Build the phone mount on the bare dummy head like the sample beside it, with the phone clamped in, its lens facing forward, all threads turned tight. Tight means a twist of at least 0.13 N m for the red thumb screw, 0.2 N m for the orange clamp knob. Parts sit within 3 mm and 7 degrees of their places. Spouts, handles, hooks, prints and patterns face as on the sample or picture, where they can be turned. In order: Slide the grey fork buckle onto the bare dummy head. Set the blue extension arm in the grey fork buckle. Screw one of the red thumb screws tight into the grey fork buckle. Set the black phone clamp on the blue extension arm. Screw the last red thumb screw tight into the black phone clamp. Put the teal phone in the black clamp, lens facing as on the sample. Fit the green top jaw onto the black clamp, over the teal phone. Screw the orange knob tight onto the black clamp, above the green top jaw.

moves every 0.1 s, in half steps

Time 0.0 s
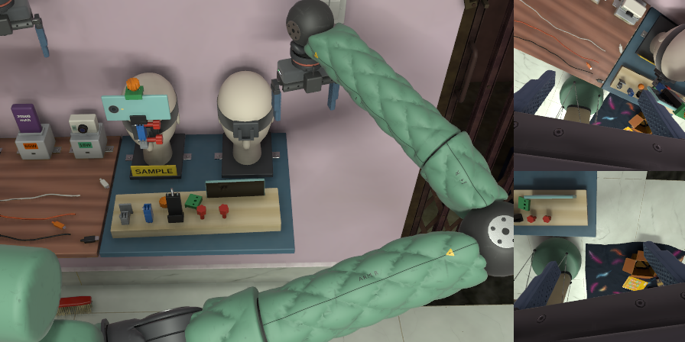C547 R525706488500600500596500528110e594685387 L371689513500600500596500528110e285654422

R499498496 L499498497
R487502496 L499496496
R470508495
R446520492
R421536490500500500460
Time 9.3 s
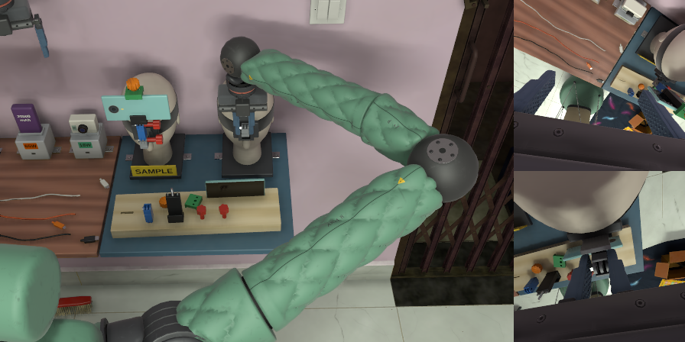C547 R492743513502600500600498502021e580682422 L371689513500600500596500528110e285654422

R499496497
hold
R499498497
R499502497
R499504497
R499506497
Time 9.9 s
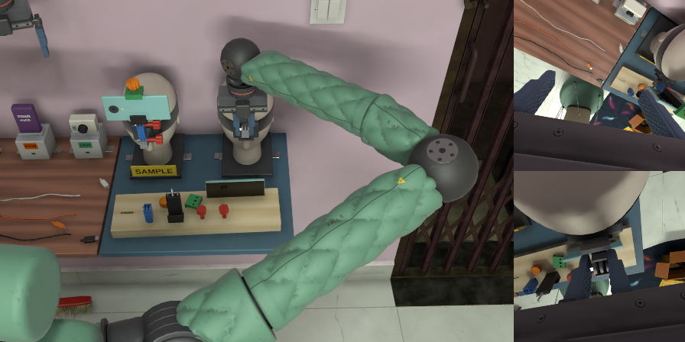C547 R492744513502600500600498502021e580682422 L371689513500600500596500528110e285654422

R499508497
R499508497
R499512497
R499514497
R501518498
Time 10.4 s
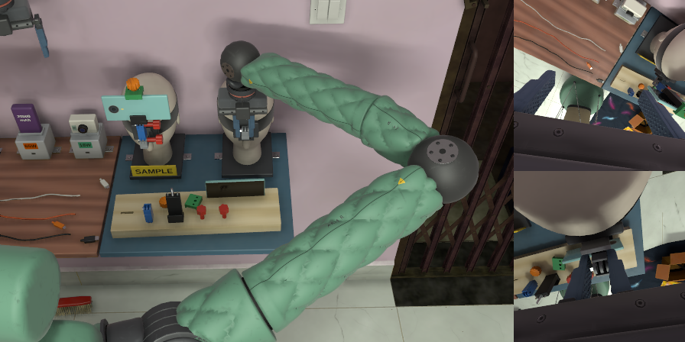C547 R492746513502600501600498502021e580682422 L371689513500600500596500528110e285654422

R499498497500500500500
R499496497498500499500
hold
hold
hold
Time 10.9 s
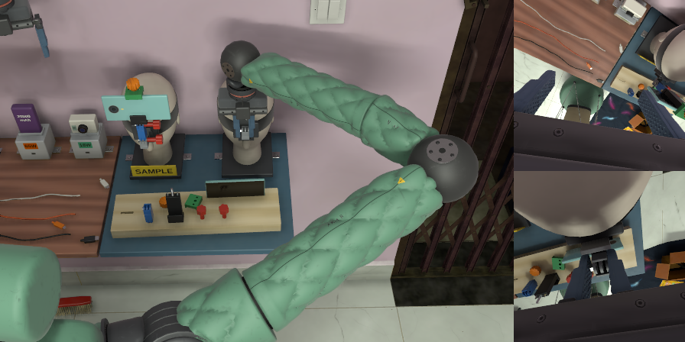C547 R492746513502600500600498502021e580682422 L371689513500600500596500528110e285654422

hold
R499496497500500500511
hold
hold
hold
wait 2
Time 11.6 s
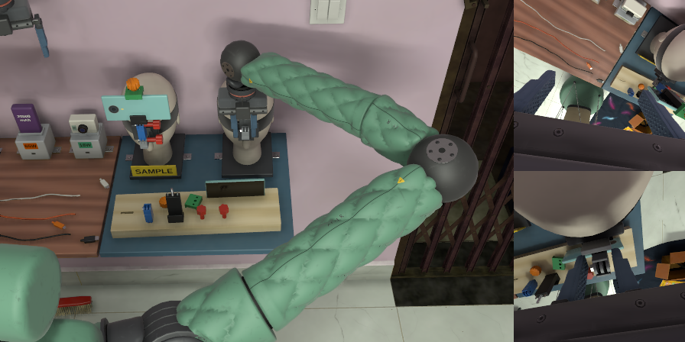C547 R492746513502600500600498502032e580682422 L371689513500600500596500528110e284654422

hold
R499494497
R499480497
R499464497
R499454502
R500456508501500503500
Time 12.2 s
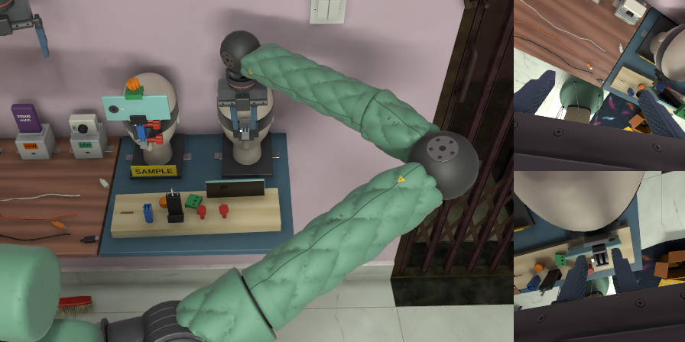C547 R492739514501600500600499502032e579680422 L371689513500600500596500528110e284654422

R500474515
R501492517499500502500
R501500511
hold
hold
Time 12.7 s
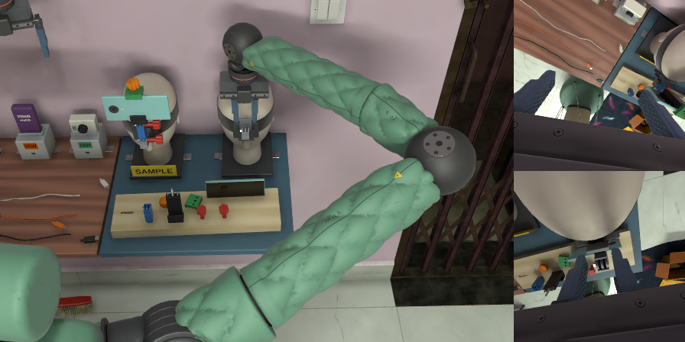C547 R493737517500600500600500502032e578678423 L371689513500600500596500528110e285654422

R499494496500500500481
hold
hold
hold
hold
hold
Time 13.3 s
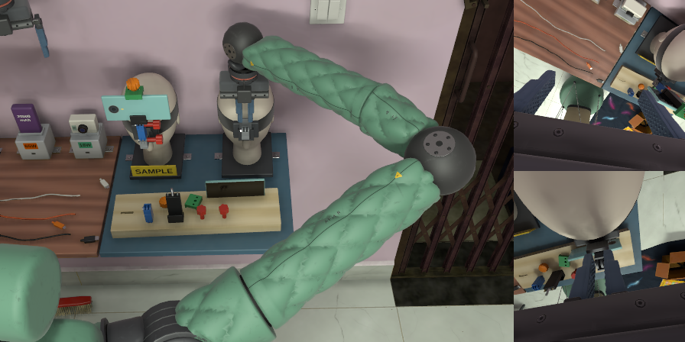C547 R493737517500600500600500502013e578678423 L371689513500600500596500528110e285654422

R499504496
R499510497
R499514497
R499516497
R499524497
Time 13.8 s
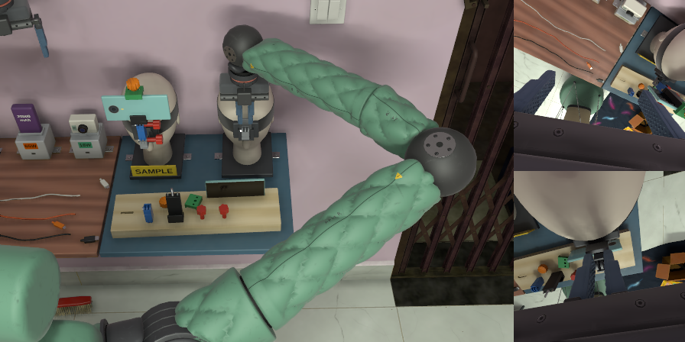C547 R493738517500600501600500502013e578678423 L371689512500600500596500528110e285654422

R499530497
R499534497
R499538497
R499538497
R499536497
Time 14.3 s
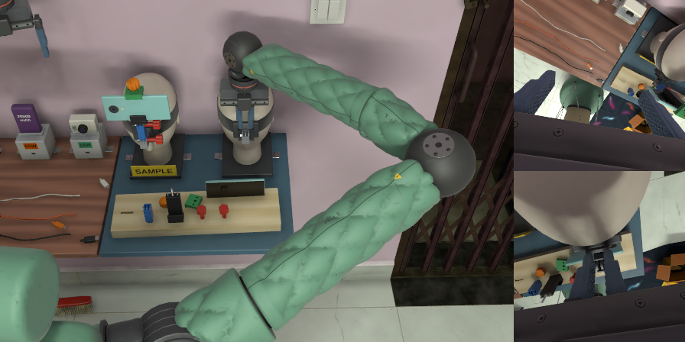C547 R493742517500600501600500502013e578679424 L371689513500600500596500528110e285654422

R499530497
hold
hold
hold
R499526497
R499530497
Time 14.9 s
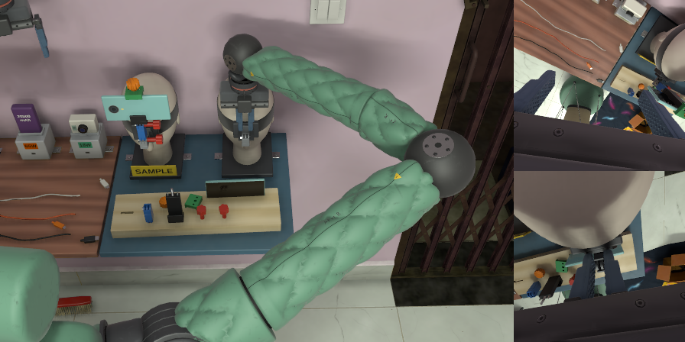C547 R493744517500600501600500502013e578680424 L371689513500600500596500528110e285654422

hold
hold
R499508497e494504513
R499494497e495500509
R499492497e493496508
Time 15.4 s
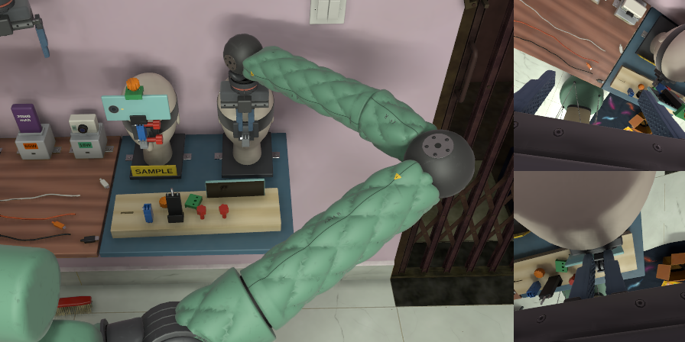C547 R493744517500600500600500502013e578680424 L371689513500600499596500528110e285654422

hold
hold
R497492495
hold
R499496497
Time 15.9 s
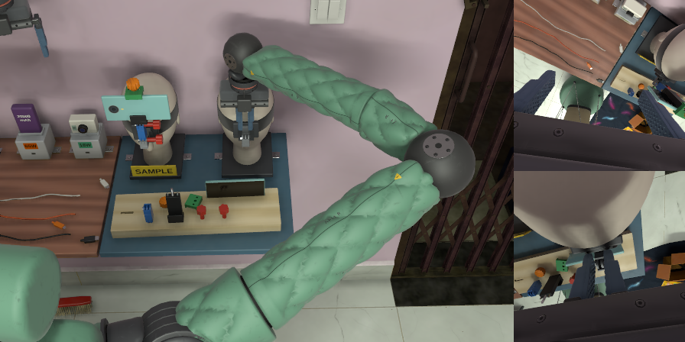C547 R493744517500600500600500502013e578680424 L371689513500600500596500528110e284654422

R499490497
R497478495
R484476483
R466484462
R442498444
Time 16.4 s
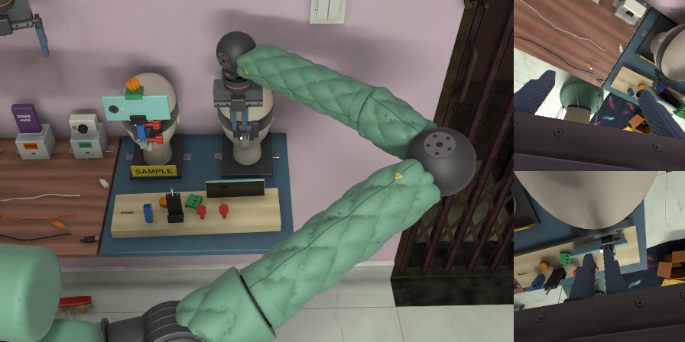C547 R488740512500600500600500502013e578678423 L371689513500600500596500528110e284654422

R420514433e478480523
R406526431500498500529e468474534
R398532437e455460545
R392532444500498500500e439450554
R388532451e426448563
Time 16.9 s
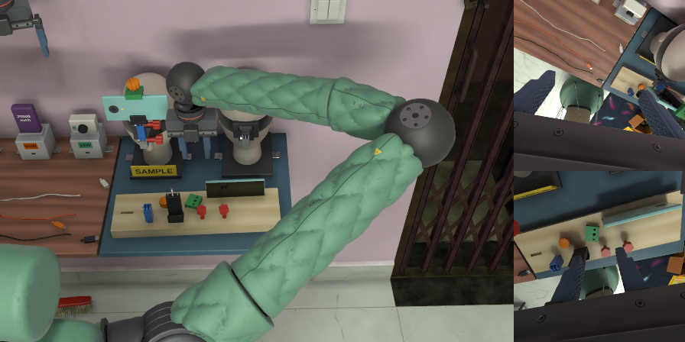C547 R461748496501600500600499503042e569669431 L371689513500600500596500528110e285654422

R389532453499498502500e419452567
R387530453499496502500e412454569
R396536451e412462569
R417546451e422480562
R443554460
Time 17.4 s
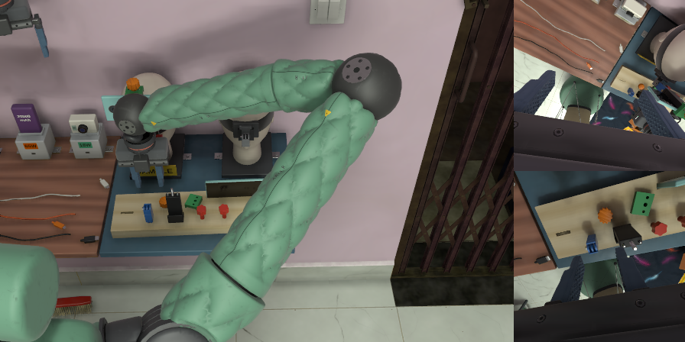C547 R435760483501600500600499505042e548657446 L371689513500600500596500528110e285654422

R468556474
R486546485
R496532492
R499518497
R499510497
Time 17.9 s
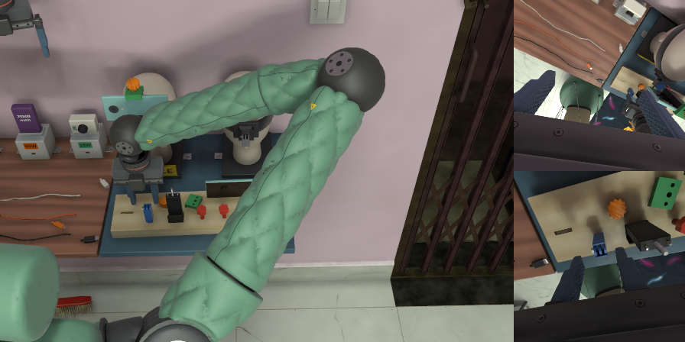C547 R432770481500600500600500505042e542658452 L371689513500600500596500528110e285654422

R499504497
R499500497
hold
hold
R499512497
R499526497
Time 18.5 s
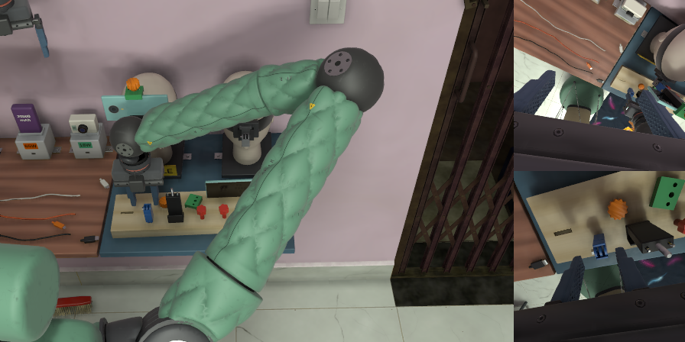C547 R432772481500600500600500505042e541659453 L371689513500600500596500528110e285654422

R498532499
R498530499
R499524497
R499514496e493518517
R499508496
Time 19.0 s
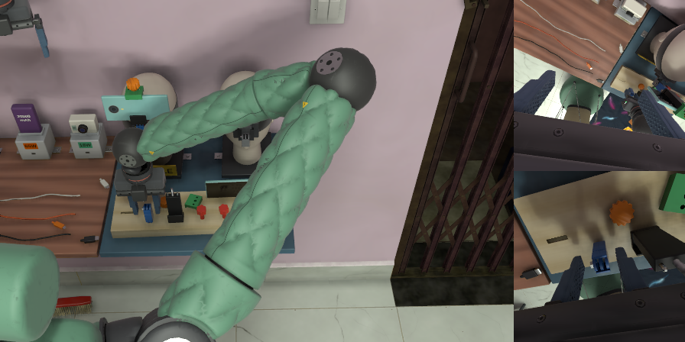C547 R432779481500600500600500505042e539662456 L371689513500600500596500528110e285654422

R501506498
hold
hold
R499496497500500500460
R499496497500500500460
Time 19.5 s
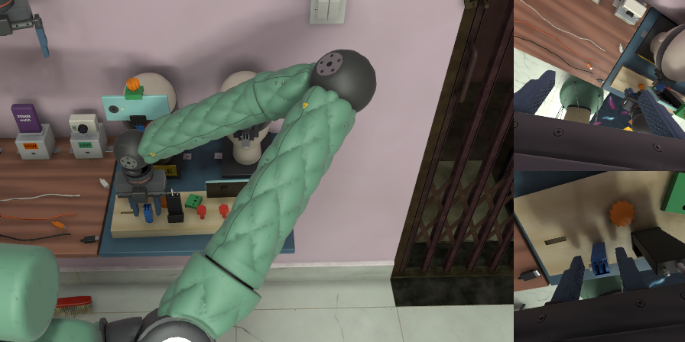C547 R432781481500600500600500505042e539662457 L371689513500600500596500528110e285654422

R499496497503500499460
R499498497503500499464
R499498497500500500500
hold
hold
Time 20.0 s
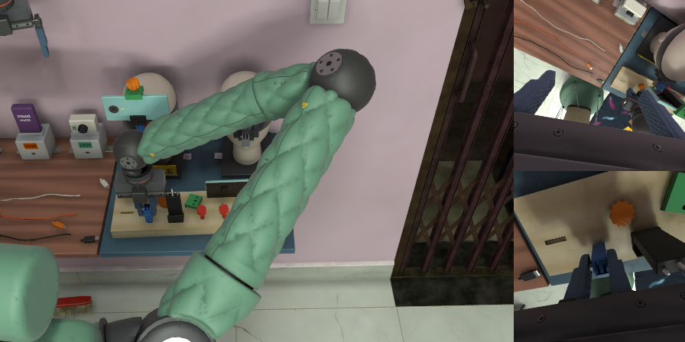C547 R432781481500600500600500505021e539662457 L371689513500600500596500528110e285654422

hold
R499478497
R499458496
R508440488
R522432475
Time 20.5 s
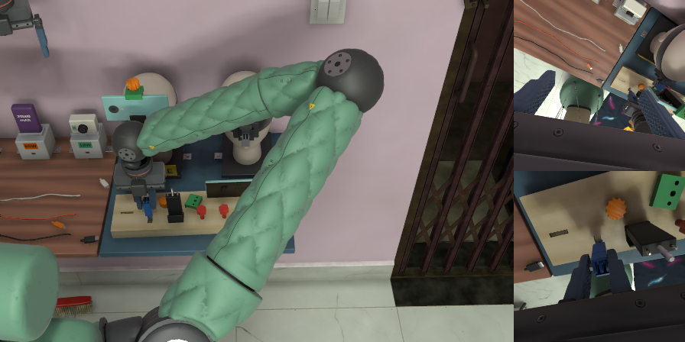C547 R433774480500600500600500505022e542659453 L371689513500600500596500528110e285654422

R548426460
R569430454e586520430
R582428471501502498500e594534425
R587426497
R583424528499502497500
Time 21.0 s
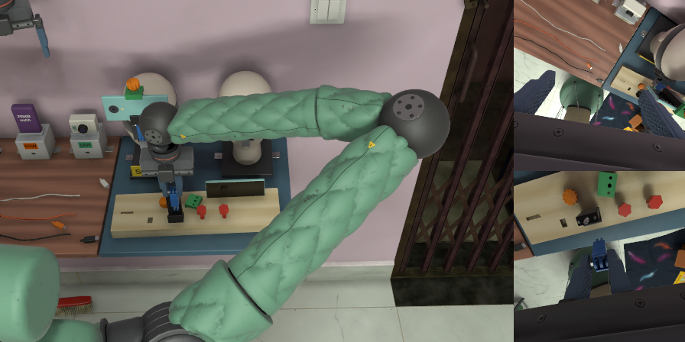C547 R452754473500600501600500504021e566665432 L371689513500600500596500528110e285654422

R583426551
R580430567
R576436574501502496500
R578440581e514518490
R578446585e509518497
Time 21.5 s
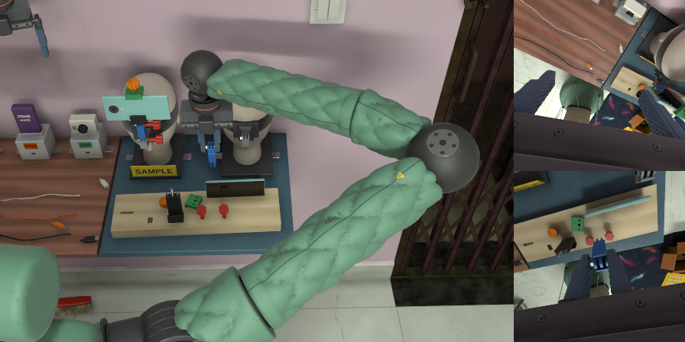C547 R473736491501600501600499503021e578674420 L371689513500600500596500528110e285654422

R573458581501502498500
R567464575
R558474564
R543486549
R528500530
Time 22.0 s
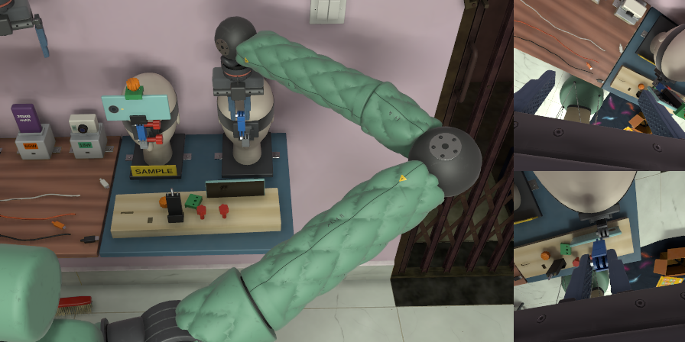C547 R491729511501600500600499502021e579675420 L371689513500600500596500528110e285654422

R516506515
R506508506
R500506500
R499502497
hold
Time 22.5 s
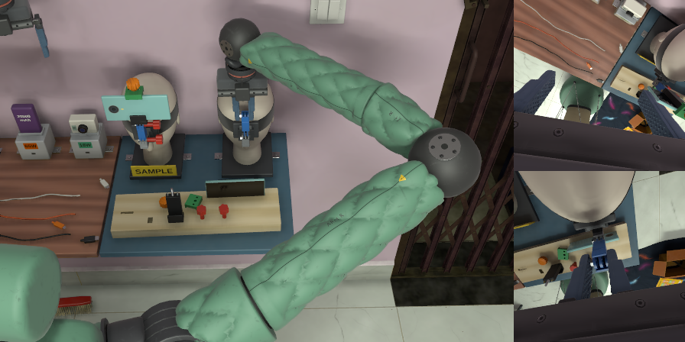C547 R492732513502600501600498502021e579676420 L371689513500600500596500528110e285654422

hold
R499498497502500501500
R497502497501500503500
R497504497
R499504497
R499506497
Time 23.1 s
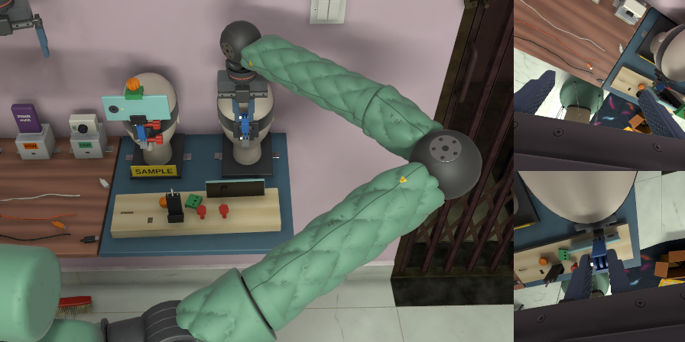C547 R492733513501600501600499502021e579677420 L371689513500600500596500528110e285654422

R499506497
R499506497
R499506497
R499506497
R499506497
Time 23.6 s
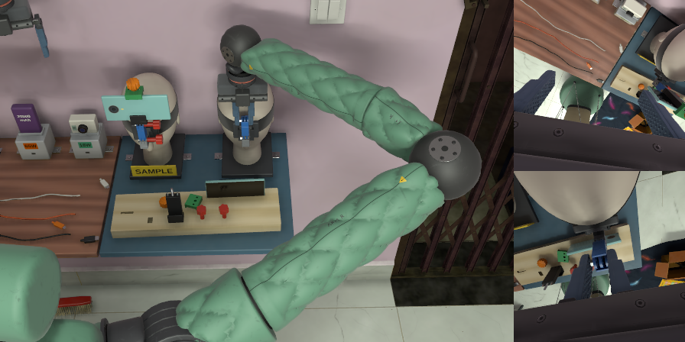C547 R492735513501600501600499502021e579678420 L371689513500600500596500528110e285654422

R499506497
R499506497
R499504496
hold
hold
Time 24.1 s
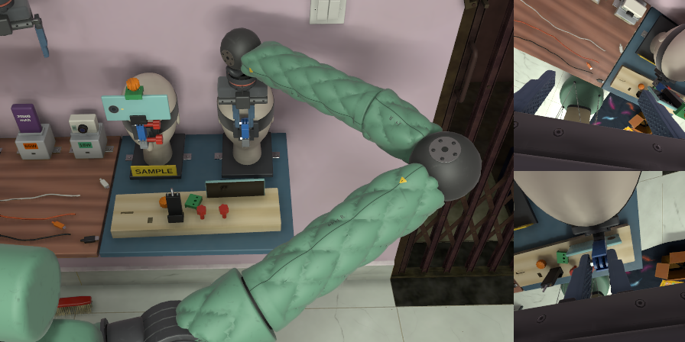C547 R492737513501600501600499502021e580679420 L371689513500600500596500528110e285654422

hold
R499496497
hold
hold
hold
R499496497502500501517
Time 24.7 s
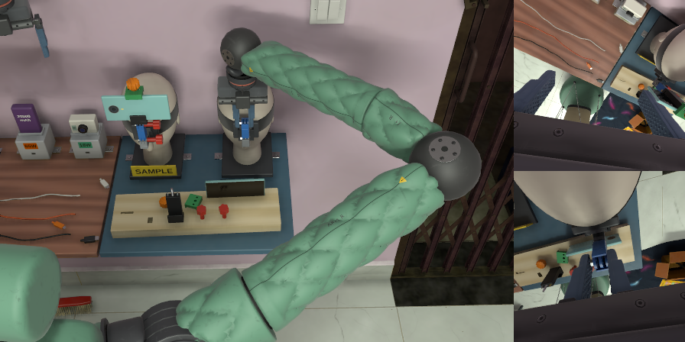C547 R492737513501600501600499502021e579678421 L371689513500600500596500528110e285654422

hold
hold
hold
hold
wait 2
R499480496
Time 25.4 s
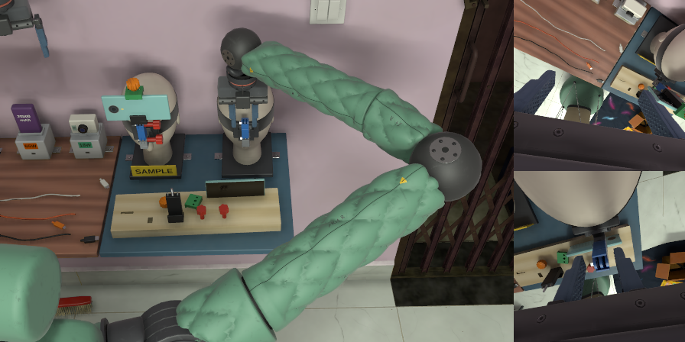C547 R492737513500600502600500502038e580679420 L371689513500600500596500528110e285654422

R500464494
R497456491500502500500
R495460482500506500500
R485478460500518500500
R475500438500532500503
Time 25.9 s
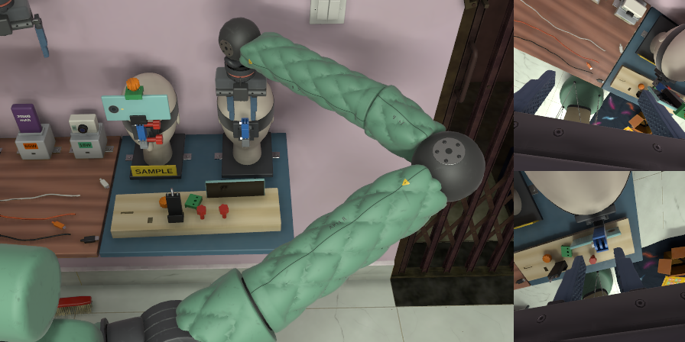C547 R491729509500600502600500495038e580677418 L371689513500600500596500528110e284654422

R463532430498546499500
R452558433498560499500e497502510
R445574441499570502500
R446580452499570502500
R448580459499568502500
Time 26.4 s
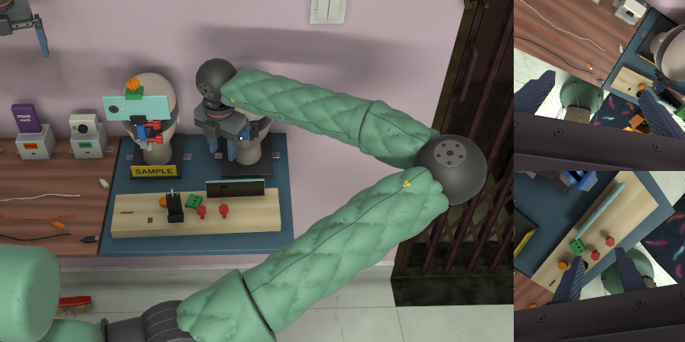C547 R479745493501600501582500443041e580677418 L371689513500600500596500528110e285654422

R445582460499568502500
R452572464500558500500
R460568467500546500500e466482544
R469558472499530502500
R479548479499518502500
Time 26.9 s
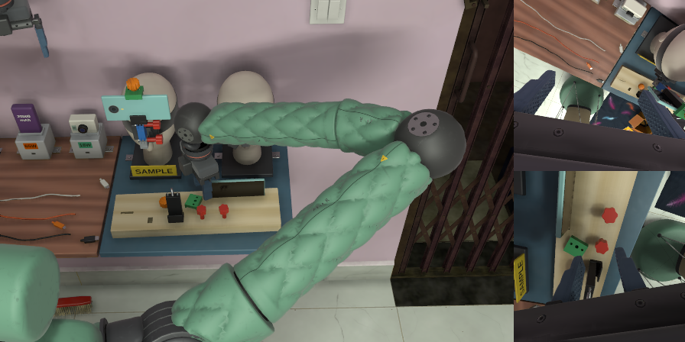C547 R467766484501600500546500411041e573671427 L371689513500600500596500528110e285654422

R490536486
R494524492500502500500
R497512497
R499508497
hold
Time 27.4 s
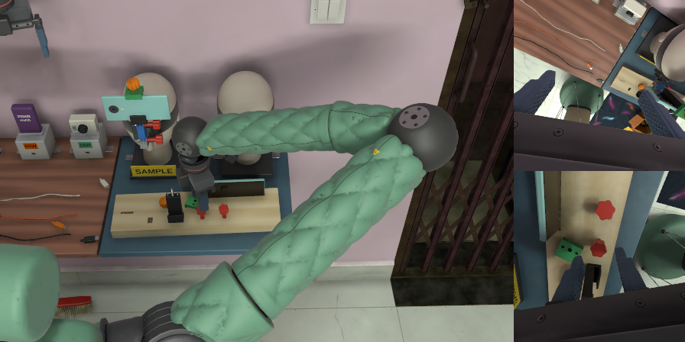C547 R465773482500600500543500410041e570671430 L371689513500600500596500528110e285654422

hold
hold
hold
R498508499500496500500
R498520499500492500500
R499526497500492500500
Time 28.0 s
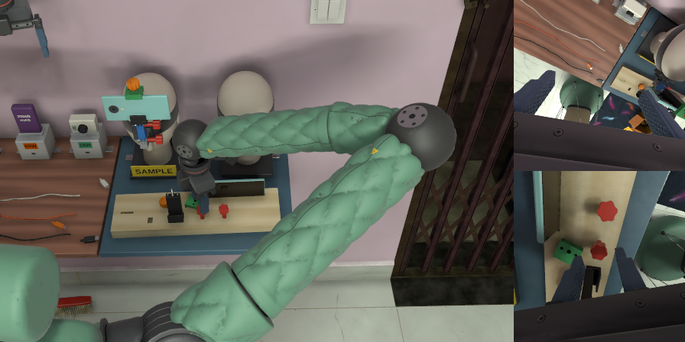C547 R465775482500600500545500411041e570672431 L371689513500600500596500528110e285654422

R499528497
R499522497
R499514497
R499508497
R499502497
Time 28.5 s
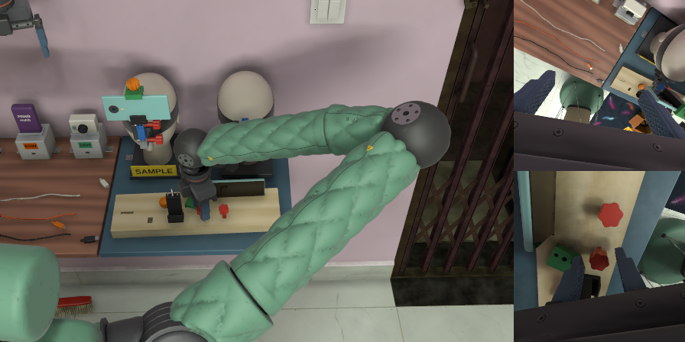C547 R465782482500600500547500412041e569673434 L371689513500600500596500528110e285654422

hold
R501498498502500501460
hold
hold
R499496497
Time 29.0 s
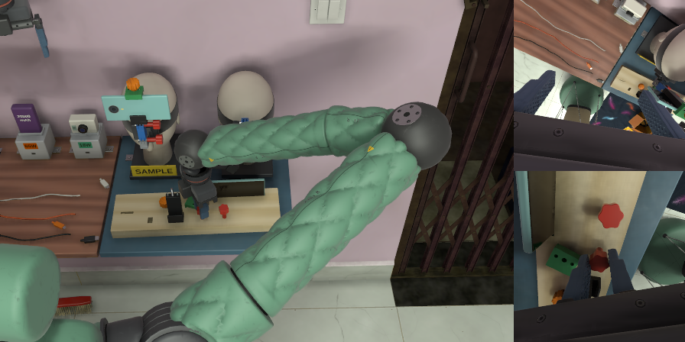C547 R465782482500600500547500412021e569673434 L371689513500600500596500528110e285654422

hold
hold
hold
hold
R499478497
R501456498
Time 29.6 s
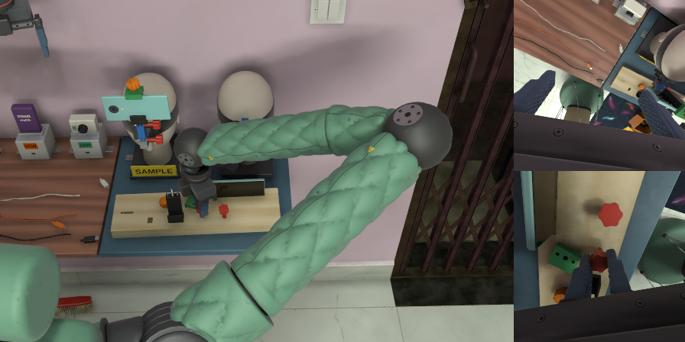C547 R465779483500600500547500412020e569673433 L371689513500600500596500528110e285654422

R505434497499500502500e517504478
R512426495500498506500e532520464
R526436498499496516500
R538452499499494525500
R544464501499494529500
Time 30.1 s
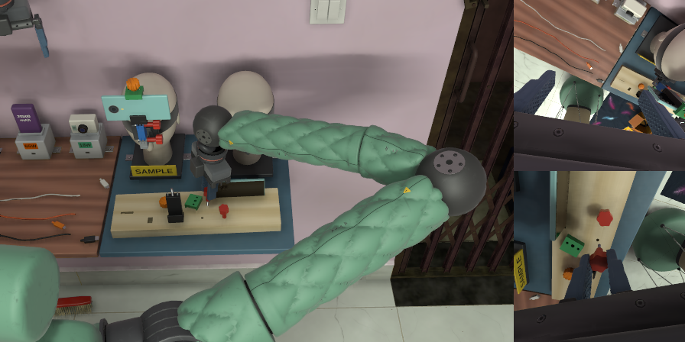C547 R472764483485599500549507413020e583686418 L371689513500600500596500528110e285654422

R541476502502494528500e556624440
R535486502502494526500
R530488503502494526500
R530490503502492528500
R534490506503492532500e507636456
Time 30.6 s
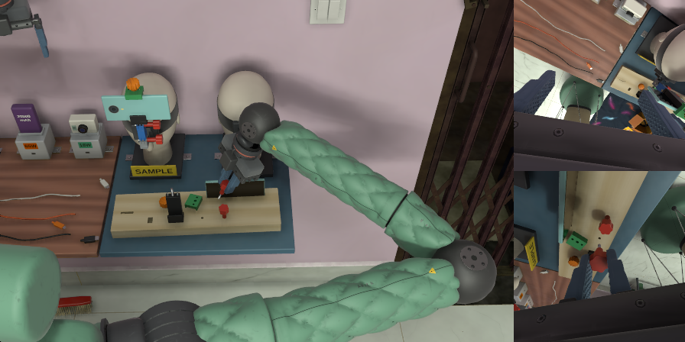C547 R481761484459591500551523417020e595730402 L371689513500600500596500528110e284654422

R539492508502492534500e502610453
R545490512503492539500e496600453
R548486521506492548500e488610452
R548486527509492551500e481606461
R549484532509492553500
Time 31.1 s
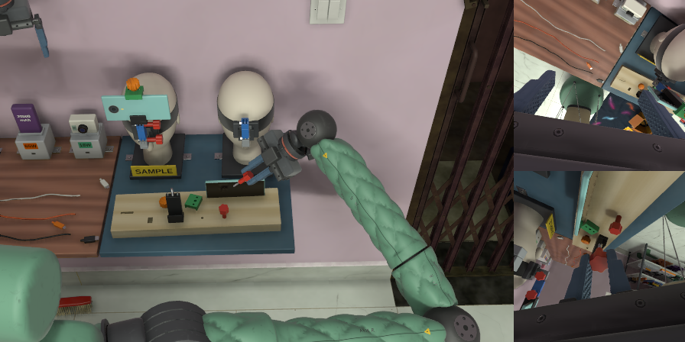C547 R495758490425566499542547422020e593763388 L371689513500600500596500528110e284654422

R548480536509492553500
R548478540511492554500
R548476542511494552500
R545474543511496547500
R542474547510498543500
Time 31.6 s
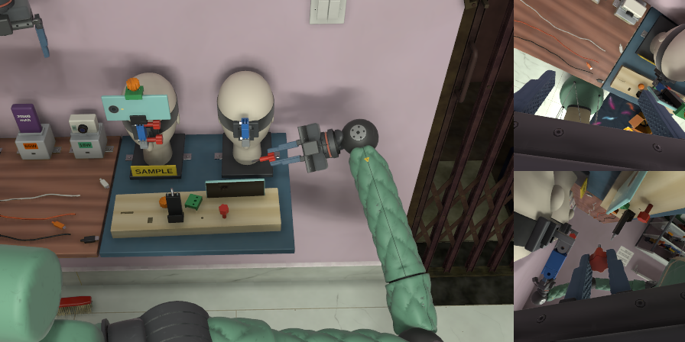C547 R508753503403524498518569430020e583786388 L371689513500600500596500528110e284654422

R538476547507498538500e465540539
R529476542505500531500e471526541
R514478536506500523500
R498484527504500514500
R486488512501500509500
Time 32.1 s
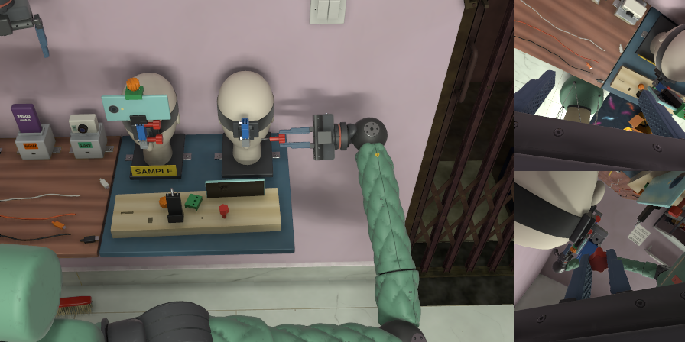C547 R513748513400502498503574433020e575794397 L371689513500600500596500528110e284654422

R483494501501502504500
R484496497
R490496497
hold
hold
R497496497
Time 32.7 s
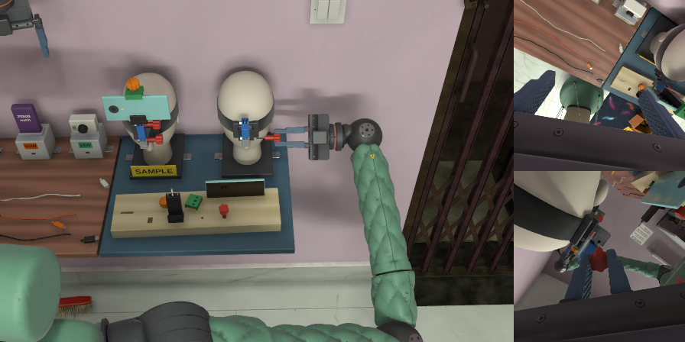C547 R510748513400500499501574433020e574795397 L371689513500600500596500528110e284654422

R494496498
R492496498
R490496497
R490496497
R492496498
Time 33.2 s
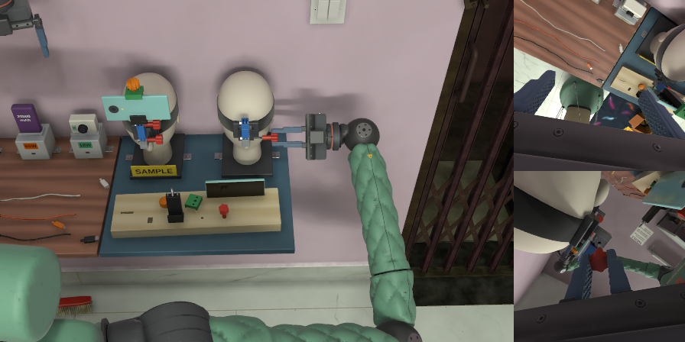C547 R508748513400500499501574433020e574795398 L371689513500600500596500528110e284654422

R490496497
R489496496
R489496496
R490496497
R490496497
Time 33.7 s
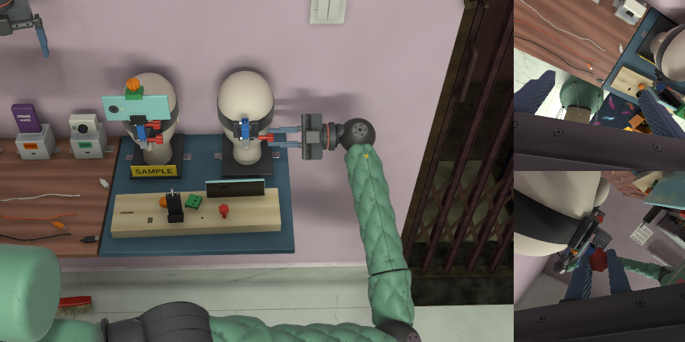C547 R506748513400500499501574433020e573796398 L371689513500600500596500528110e284654422

R489498496
R488498498
R488496498
R489496496
R489496496
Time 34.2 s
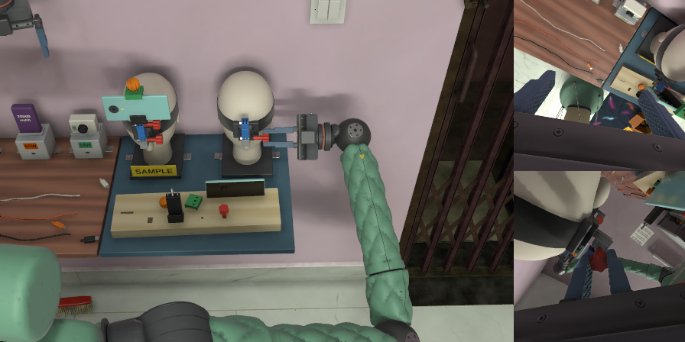C547 R503748513400500499501574433020e573796398 L371689513500600500596500528110e284654422

R489496496
R489496496
R489496496
R492496498
hold
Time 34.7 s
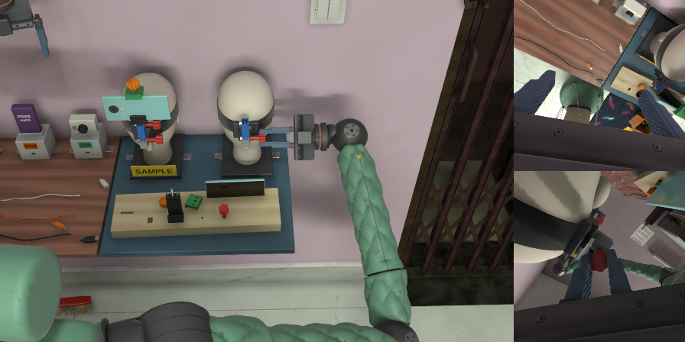C547 R501748513400500499501574433020e573797399 L371689513500600500596500528110e284654422

hold
hold
R497496497475500501504e518474501
R497496497444500499500
R497496497416498499500
R497496497400500498500e555408492
